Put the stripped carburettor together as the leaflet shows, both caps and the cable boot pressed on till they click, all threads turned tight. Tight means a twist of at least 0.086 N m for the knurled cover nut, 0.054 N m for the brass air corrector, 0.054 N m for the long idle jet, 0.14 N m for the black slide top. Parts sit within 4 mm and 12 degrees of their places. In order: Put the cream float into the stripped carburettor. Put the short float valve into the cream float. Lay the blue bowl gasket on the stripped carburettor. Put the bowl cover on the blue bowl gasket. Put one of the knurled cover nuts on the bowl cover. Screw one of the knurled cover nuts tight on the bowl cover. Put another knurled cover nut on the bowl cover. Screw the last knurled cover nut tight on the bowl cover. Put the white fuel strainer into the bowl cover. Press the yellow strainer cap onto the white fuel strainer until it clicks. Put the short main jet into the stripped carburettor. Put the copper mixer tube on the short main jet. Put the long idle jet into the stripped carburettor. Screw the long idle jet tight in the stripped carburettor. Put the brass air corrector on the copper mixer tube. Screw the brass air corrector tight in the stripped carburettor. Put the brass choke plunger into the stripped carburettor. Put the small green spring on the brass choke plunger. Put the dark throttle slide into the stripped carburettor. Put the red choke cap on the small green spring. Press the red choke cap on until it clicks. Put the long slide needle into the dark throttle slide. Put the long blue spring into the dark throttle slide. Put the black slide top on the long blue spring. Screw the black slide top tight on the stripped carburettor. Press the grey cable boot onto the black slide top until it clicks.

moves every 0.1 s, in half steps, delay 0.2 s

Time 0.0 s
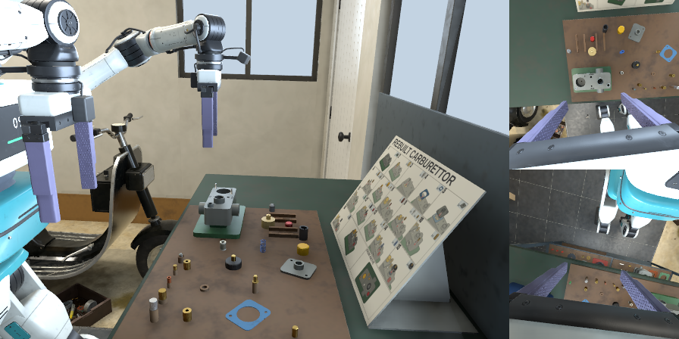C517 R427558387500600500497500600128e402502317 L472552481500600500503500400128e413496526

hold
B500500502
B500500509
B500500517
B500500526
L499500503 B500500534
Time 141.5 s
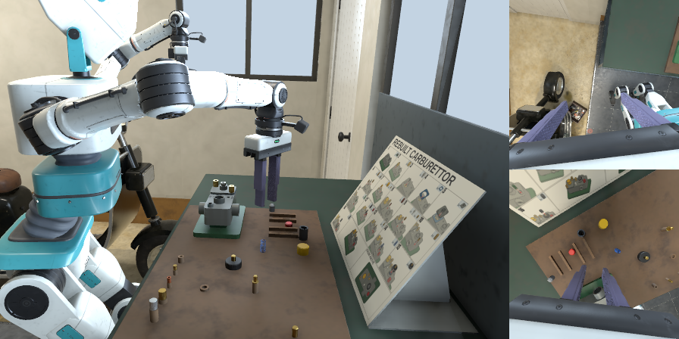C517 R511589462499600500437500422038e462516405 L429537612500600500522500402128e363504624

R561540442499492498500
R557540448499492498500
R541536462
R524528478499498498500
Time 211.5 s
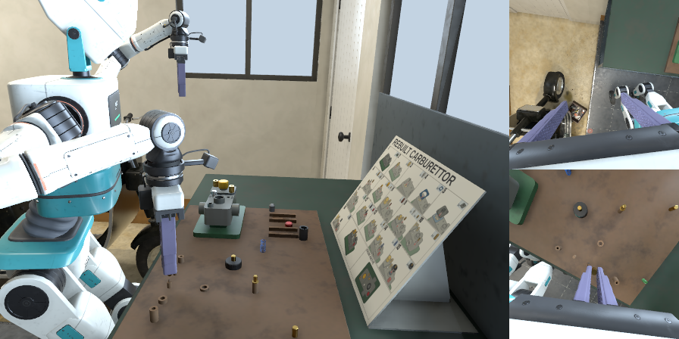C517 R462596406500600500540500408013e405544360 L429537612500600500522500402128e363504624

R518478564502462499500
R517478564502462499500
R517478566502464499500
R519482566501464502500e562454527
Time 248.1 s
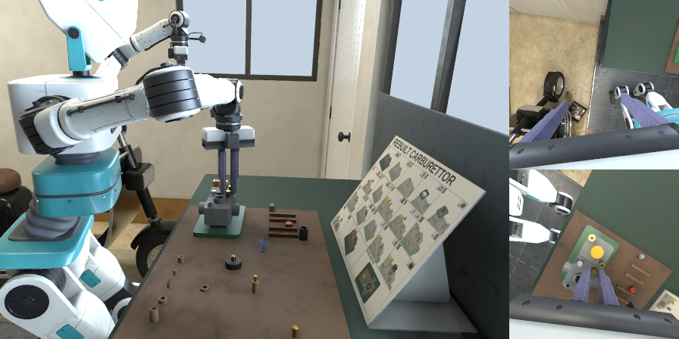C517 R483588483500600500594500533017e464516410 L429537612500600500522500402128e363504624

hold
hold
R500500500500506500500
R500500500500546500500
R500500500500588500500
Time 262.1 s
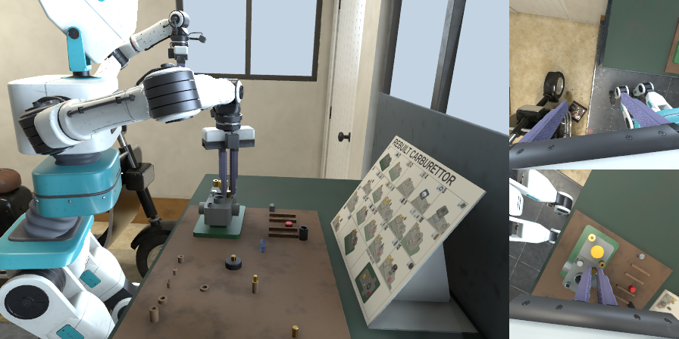C517 R483588482500600500594500533013e464516410 L429537612500600500522500402128e363504624

R500500500500586500500e497486503
R500500500500604500500
R500500500500608500500
R500500500500608500500e495482504
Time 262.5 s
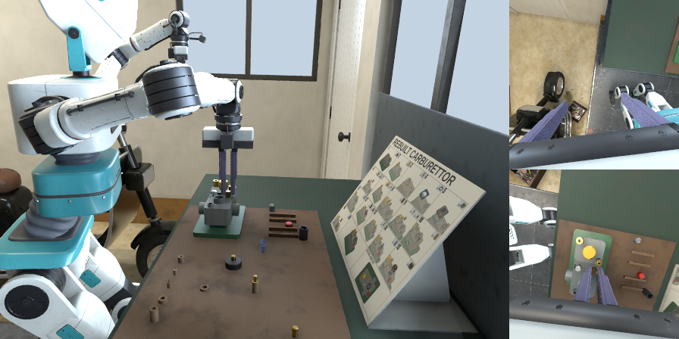C517 R483588482500600500598500479013e464514410 L429537612500600500522500402128e363504624

R500500500500600500510
R500500500500562500504
R500500500500522500500
hold
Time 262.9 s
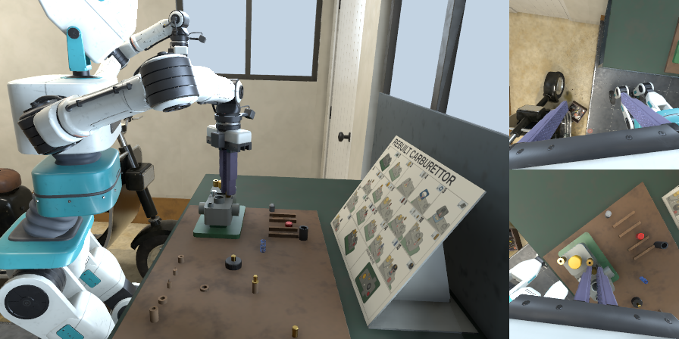C517 R483588482500600500562500422013e463511411 L429537612500600500522500402128e363504624

R500500500500492500500
R500500500500452500500
R500500500500412500500
R500500500500396500500e503512497
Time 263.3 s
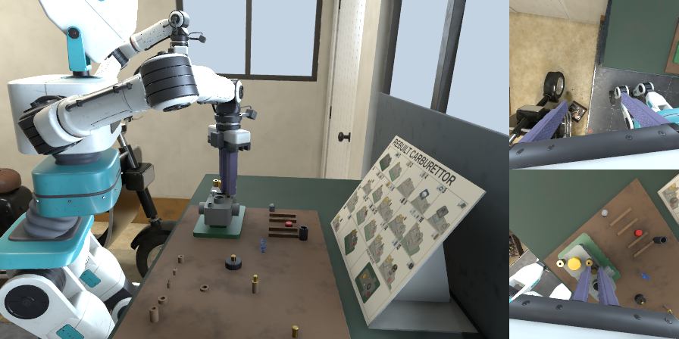C517 R483588482500600500573500431017e463512411 L429537612500600500522500402128e363504624

R500500500500392500500
R500500500500390500500
R500502500500400500500
R500500500500438500500
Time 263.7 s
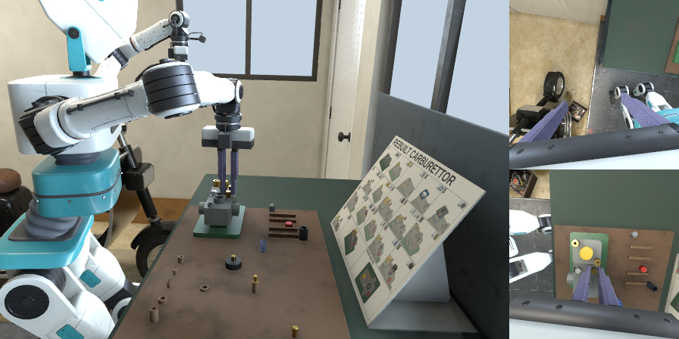C517 R483588482500600500600500507017e464515410 L429537612500600500522500402128e363504624

hold
hold
R500500500500500500483
hold
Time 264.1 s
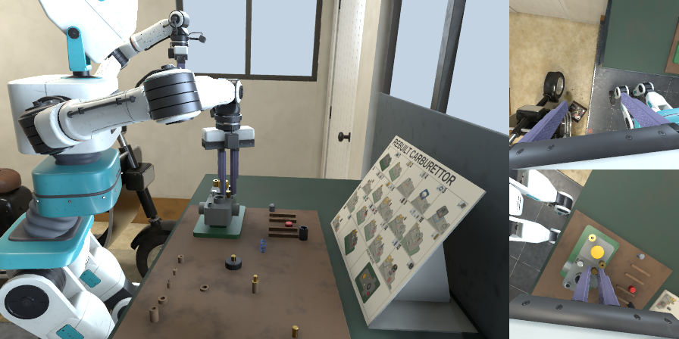C517 R483588482500600500594500534017e464517410 L429537612500600500522500402128e363504624

hold
hold
R500500500500508500500e499494503
R500500500500548500500e497486503
R500500500500588500500
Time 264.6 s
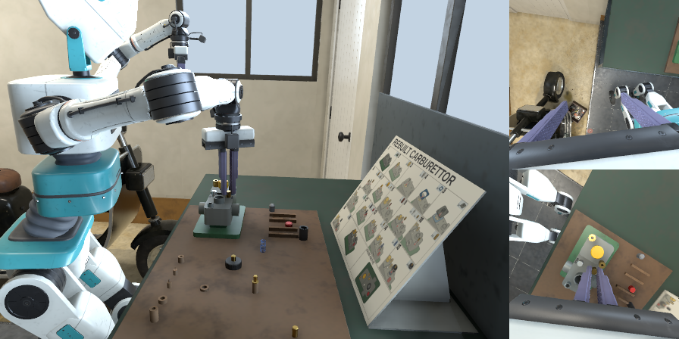C517 R483588483500600500594500533013e464516410 L429537612500600500522500402128e363504624

R500500500500604500500
R500500500501608502500
R500500500501608502500e494482502
R500500500500600500510
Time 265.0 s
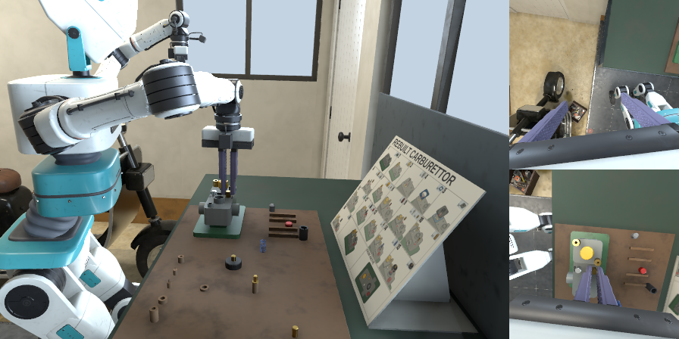C517 R483588482500600500595500468013e464514410 L429537612500600500522500402128e363504624

R500500500499562498504
R500500500500520500500
hold
R500500500500500500500
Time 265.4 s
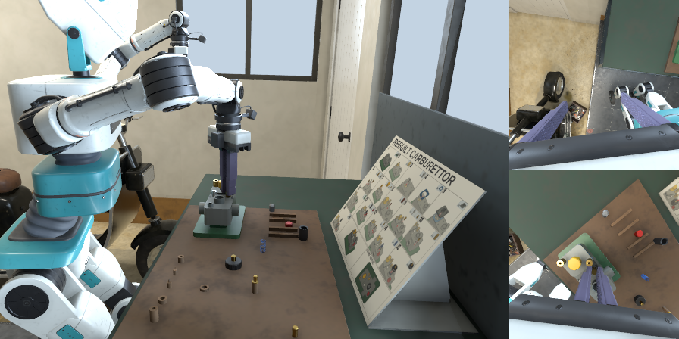C517 R483588483500600500561500421020e463511411 L429537612500600500522500402128e363504624

hold
R500500500500492500500
R500500500500454500500
R500500500500412500500
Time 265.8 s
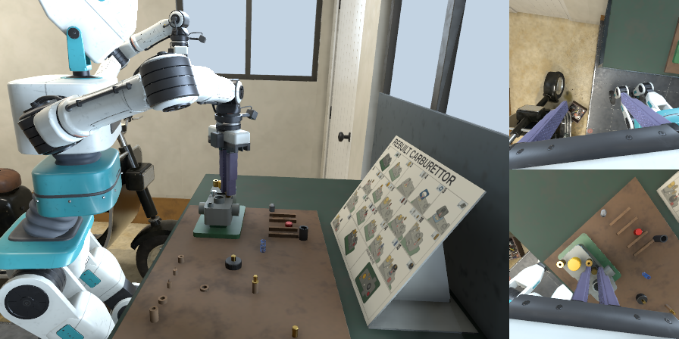C517 R483588483500600500562500421017e463511411 L429537612500600500522500402128e363504624

R500500500500394500500e504512499
R500500500500392500500
R500500500500392500500
R500500500500400500500
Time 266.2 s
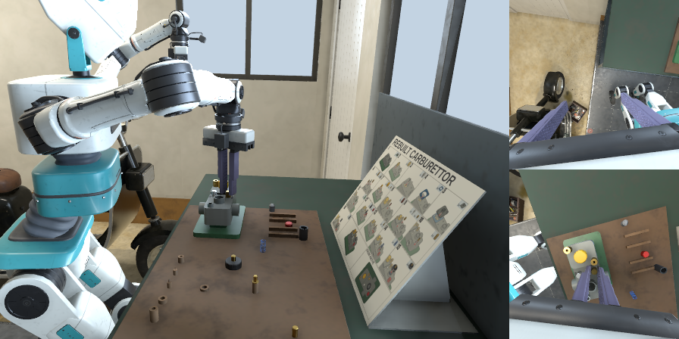C517 R483588483500600500597500475017e464514410 L429537612500600500522500402128e363504624

R500500500500438500500
hold
R500500500500498500500
R500500500500500500483
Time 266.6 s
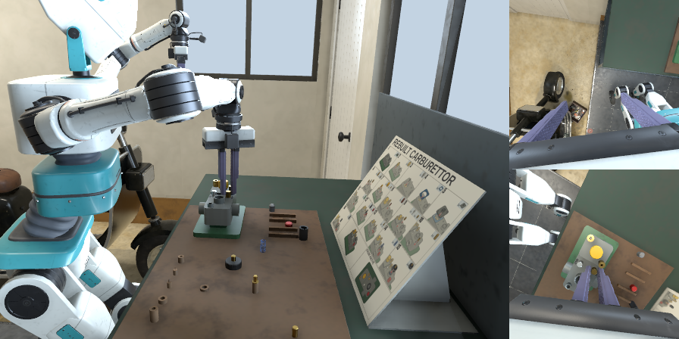C517 R483588483500600500594500533017e465517410 L429537612500600500522500402128e363504624

hold
hold
hold
hold
hold
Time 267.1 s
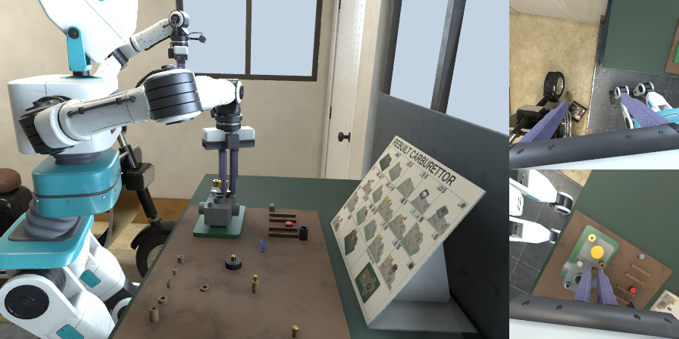C517 R483588483500600500594500533013e465517410 L429537612500600500522500402128e363504624

R500500500500508500500
R500500500500546500500e496486501
R500500500500588500500
R500500500500604500500
R500500500500608500500
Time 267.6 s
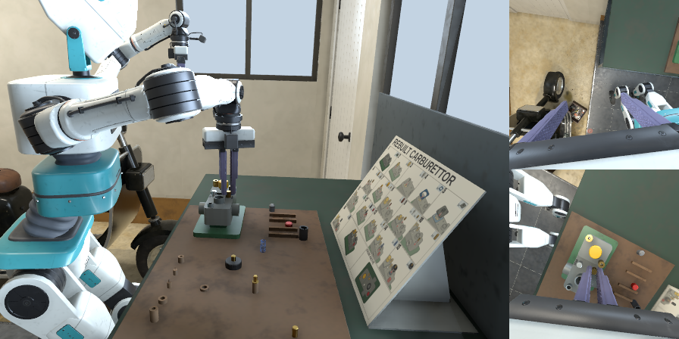C517 R483588483500600500600500509013e464515410 L429537612500600500522500402128e363504624

R500500500500608500500e495482504
R500498500500600500510
R500498500500562500505
hold
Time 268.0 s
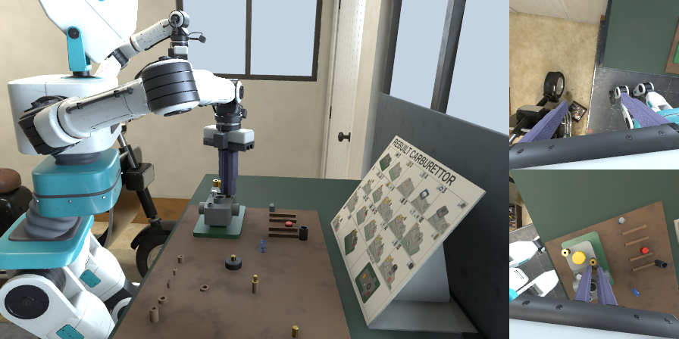C517 R483588483500600500574500433013e463512411 L429537612500600500522500402128e363504624

hold
R500500500500500500500
hold
hold
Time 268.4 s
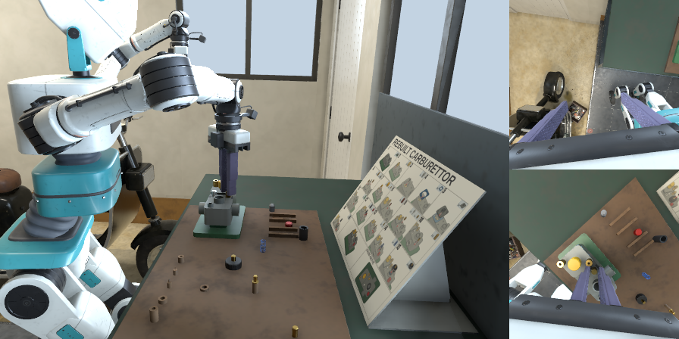C517 R483588483500600500561500421018e463511411 L429537612500600500522500402128e363504624

hold
R500500500500454500500
R500500500500408500500
R500500500500392500500e504512499
R500500500500392500500
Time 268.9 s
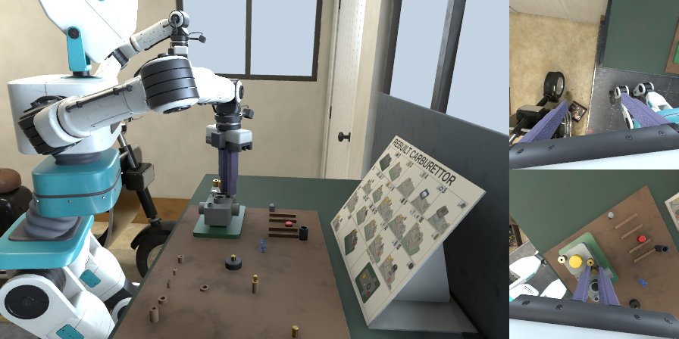C517 R483588483500600500584500447018e464513410 L429537612500600500522500402128e363504624

R500500500500392500500
R499502498500400500500
R500500500500438500500
hold
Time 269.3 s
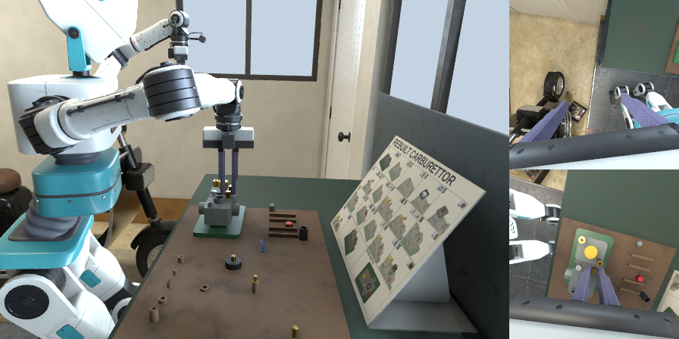C517 R483588482500600500597500524018e464516410 L429537612500600500522500402128e363504624

hold
R500500500500500500483
hold
hold
hold
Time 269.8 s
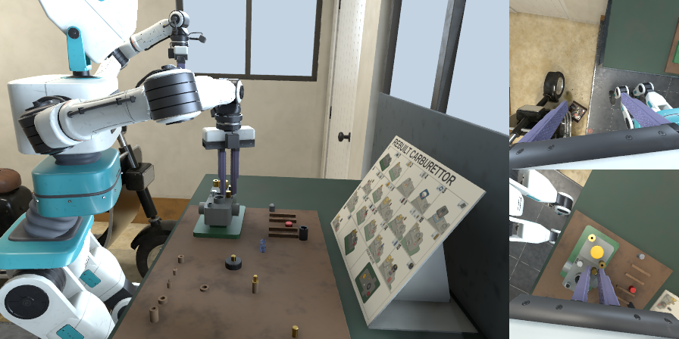C517 R483588483500600500594500533018e465517410 L429537612500600500522500402128e363504624

hold
hold
R500500500500508500500
R500500500500546500500e497488503
